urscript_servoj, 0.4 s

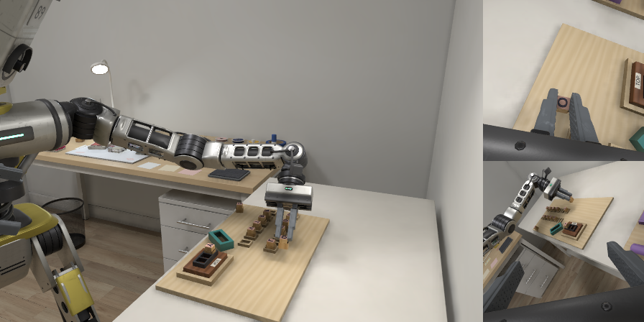R joints 33 31 -1 132 -90 88 14, 371 -101 277, 27 87 -42, 80 -44 -40, 110. L joints 60 40 -26 38 -93 90 -83, 588 371 80, 27 -65 -71, -93 -38 0, 17. Torso joints 345. Base. Camera 991 -317 508, -58 76 -30, 80 61 -1
servoj([0.5689, 0.5459, -0.0137, 2.3036, -1.5632, 1.5432, 0.2496]) # right
rq_move(0) # right
servoj([1.0480, 0.6984, -0.4567, 0.6603, -1.6222, 1.5751, -1.4532]) # left
rq_move(216) # left
set_torso([0.345])
set_base([0.000, 0.000, 0.0000])

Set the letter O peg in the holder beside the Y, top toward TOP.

servoj([0.5699, 0.5462, -0.0129, 2.3029, -1.5621, 1.5438, 0.2500]) # right
servoj([0.7931, 0.8430, -0.3502, 1.2156, -1.6634, 1.3973, -0.8986]) # left
rq_move(255) # left
